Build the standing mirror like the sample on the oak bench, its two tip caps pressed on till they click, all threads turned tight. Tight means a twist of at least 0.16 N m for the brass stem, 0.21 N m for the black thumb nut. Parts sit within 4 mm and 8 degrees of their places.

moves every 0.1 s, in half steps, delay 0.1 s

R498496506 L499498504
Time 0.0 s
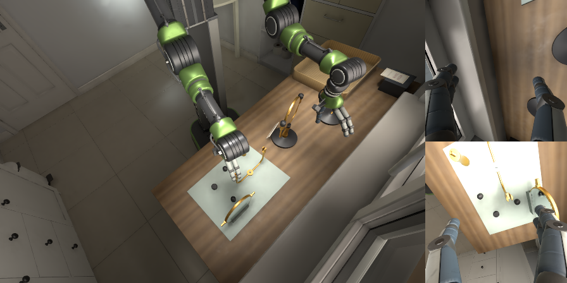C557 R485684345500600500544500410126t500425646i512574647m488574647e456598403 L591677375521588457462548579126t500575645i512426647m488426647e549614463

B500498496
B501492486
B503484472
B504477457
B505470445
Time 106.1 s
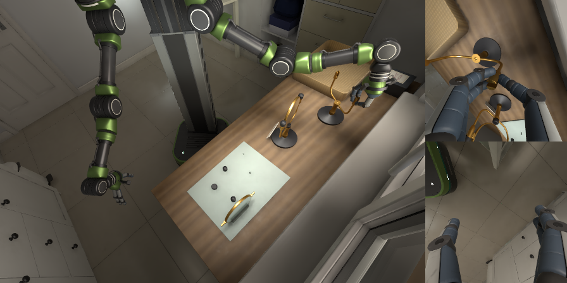C557 R350739344500600500488500401126t500425646i512574647m488574647e356652407 L630683409498597524509524403003t500510644i512491646m488489646e551646443

hold
hold
Lt500480490i500520489m500521489
Lt500492497i500508497m500508497
Lt500501500i500499500m500499500
Lt500502500i500498500m500498500
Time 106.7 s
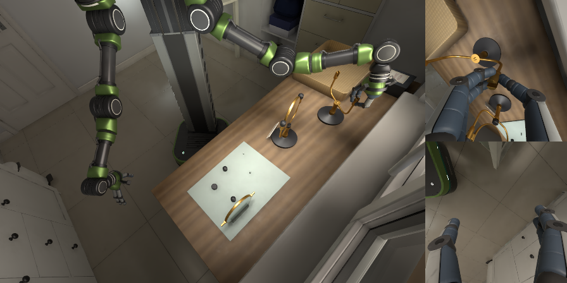C557 R350739344500600500488500401126t500425646i512574647m488574647e356652407 L630684409498597524509524403007t500513644i512489647m488487646e551646443

Lt500503500i500497500m500497500
Lt500503499i500497499m500497499
Lt500511501i500488500m500490500
Lt500511501i500488500m500490500
Lt500507501i500492500m500493500
Li500497500m500498500
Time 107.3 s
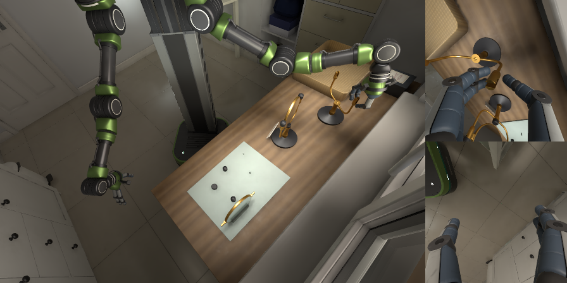C557 R350739344500600500488500401126t500425646i512574647m488574647e356652407 L630684409498597524509524403029t500524645i512478646m488478646e551646443

L497496503
L497480503
L497462503
L496442501
L492434497
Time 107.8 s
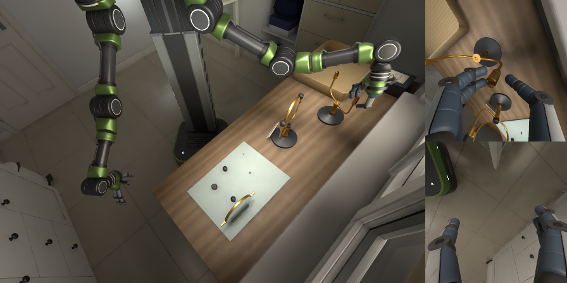C557 R350739344500600500488500401126t500425646i512574647m488574647e356652407 L629680409498597524509524403030t500524645i512477646m488477646e551645443

L474442482
L455454467t500504500i500496500m500496500
L427474448t500505500i500495500m500495500
L407488435i500496500
L390502427499502502500
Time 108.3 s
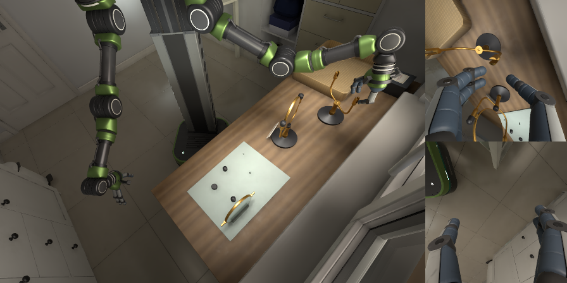C557 R350739344500600500488500401126t500425646i512574647m488574647e356652407 L621670403498597524509524403038t500528645i512473646m488473646e547648438

L385510425497504501500
L381518428496508501500
L381522428496510501500
L381526430496510501500
L380528432496510501500
